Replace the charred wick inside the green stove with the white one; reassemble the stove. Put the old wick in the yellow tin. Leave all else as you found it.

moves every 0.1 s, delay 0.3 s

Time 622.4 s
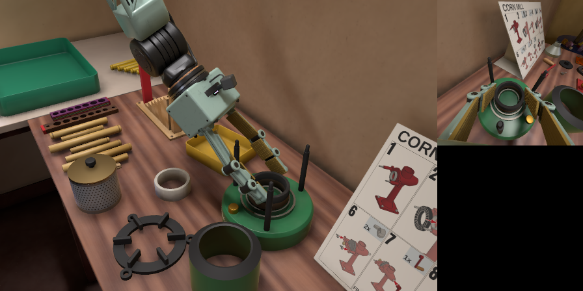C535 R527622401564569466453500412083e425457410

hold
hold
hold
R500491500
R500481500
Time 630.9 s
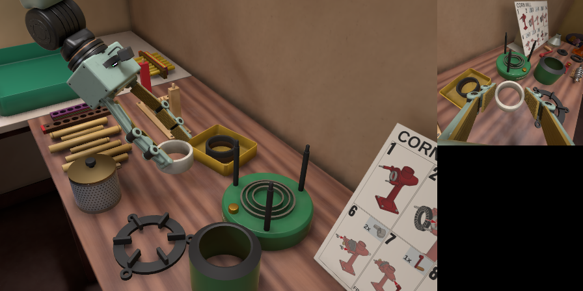C535 R476615422565572475464500407083e399440428

R536465485499507499500
R540471484499507499500
R543477482500506498500
R546483481500506498500
R548491480499505498500
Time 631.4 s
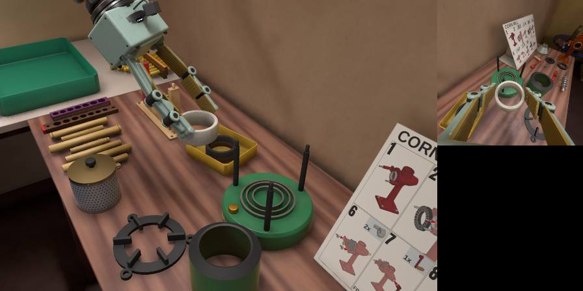C535 R492591415560572466451499413083e392427416

R548499481499505498500
R545506482499504497500
R539511483499503497500
R527514489
R515514493500500498500
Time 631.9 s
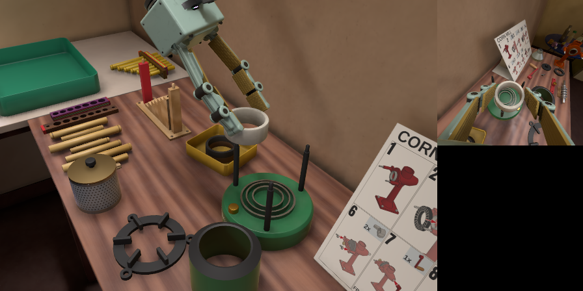C535 R517586405555572459441499419083e401431409

R506508498
R501504500
hold
hold
R500508500
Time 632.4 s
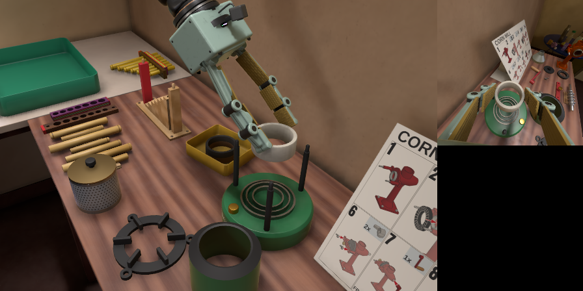C535 R527591401556571458439500420083e411439407

R500516500
R500528501
R499536501
R500541501
R500542500
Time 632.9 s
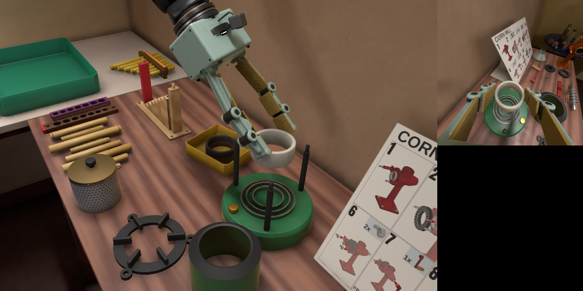C535 R527596401556571458440500420083e412441408

R499536500500500500500
R499530500
R500521500
R500515500
R500511500
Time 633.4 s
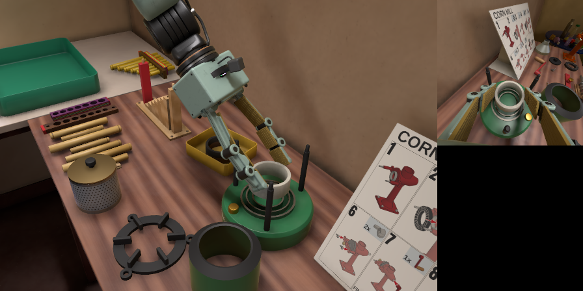C535 R527616401556571457439500421083e422455413

R500511500
R500511500
R500510500
R500507500
hold
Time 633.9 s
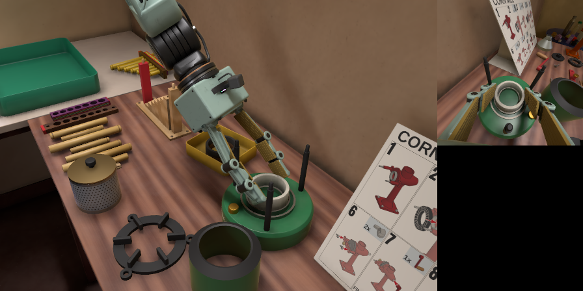C535 R527623401556571457439500421083e426461414

hold
R500503500
R500500500500500500517
hold
hold
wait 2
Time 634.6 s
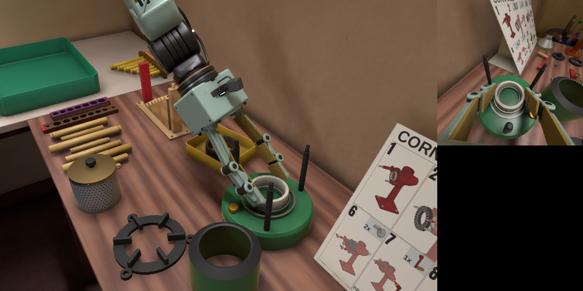C535 R527625401556571457439500421083e426462414

hold
R500498500
R500492500
R500483500
R500470500
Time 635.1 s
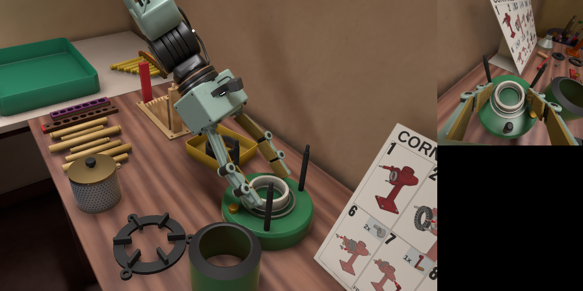C535 R527625401556571457439500421100e426462414

R499460500
R498454500
R496455501
R487463502
R475473504
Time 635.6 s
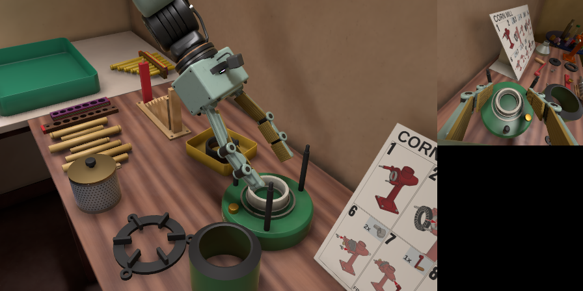C535 R527613401557571457440500420100e421453412

R462483507
R453491508500501501500
R448498509
R447502509
R446506509499502502500
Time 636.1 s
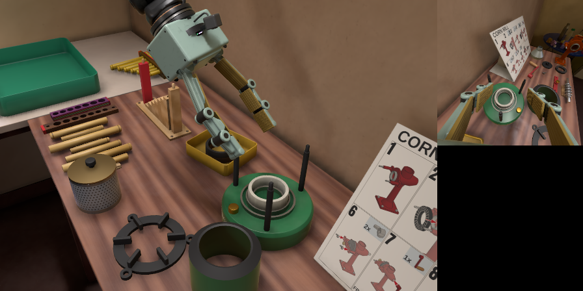C535 R514595404557571458440501420100e408438410

R446507508499502502522
R447510509500502502500
R447510509
R447511508500502503500
R447513508
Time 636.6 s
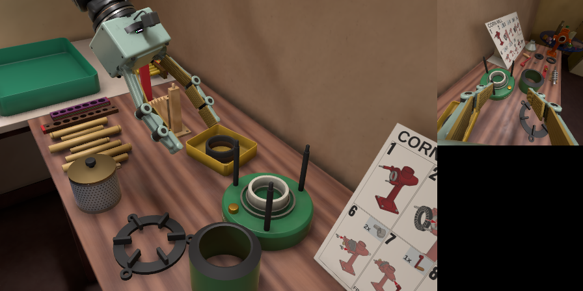C535 R486596409557571458440501420102e396430417

R447514509
R448514509500502502500
R448514509
R448515508
R450515508
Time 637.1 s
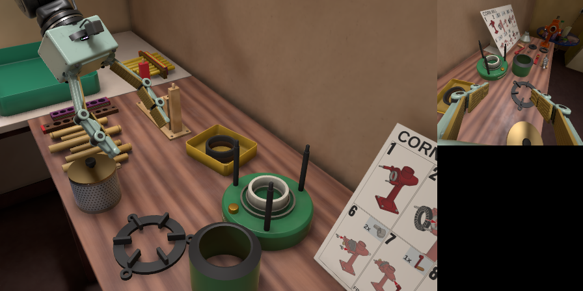C535 R458602414556572458439501421123e386428427

R455513507500502503500
R466511506
R477508503
R489505501
hold
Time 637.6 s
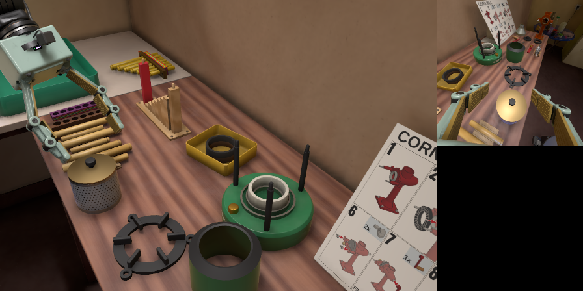C535 R433608418555572458438501422123e376430441

R500501500
hold
R500501500
R502506499
R504513498
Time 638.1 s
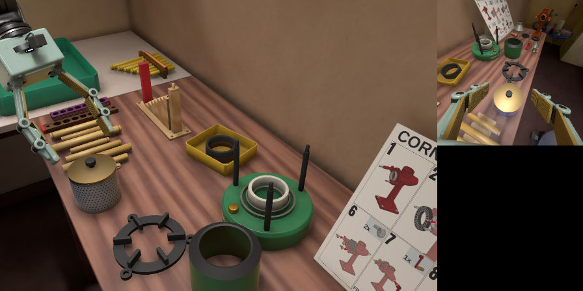C535 R428610418553573457437500422122e374431444

R506523496
R506531495
R504536497
R501536499
R499529501
